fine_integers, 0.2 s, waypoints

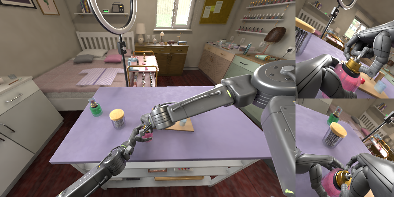R 458 10 87, -1 0 -100, 88 48 -1, 15, tips 7 20 91, 17 57 92, 5 38 54, -9 34 49, -18 34 44. L 461 1 49, 33 -92 -23, -94 -31 -10, 56, tips 11 -5 104, 17 -73 105, 3 -74 105, -11 -75 103, -23 -73 92. Base. Camera 159 3 520, 78 0 -62, 0 -100 0
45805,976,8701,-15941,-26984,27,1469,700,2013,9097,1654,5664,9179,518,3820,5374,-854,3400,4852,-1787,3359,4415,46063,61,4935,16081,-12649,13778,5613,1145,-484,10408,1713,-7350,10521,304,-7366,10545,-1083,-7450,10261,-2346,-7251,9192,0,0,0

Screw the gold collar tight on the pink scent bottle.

45921,869,8310,-17788,-25926,6,4,1775,4485,7741,1930,3348,7731,533,3773,5257,-806,3507,4703,-1742,3356,4408,46084,209,4991,16185,-12563,13886,4097,1602,-3987,9709,1674,-5462,10328,341,-6488,10417,-1009,-6940,10258,-2377,-7138,9213,20,13,-3
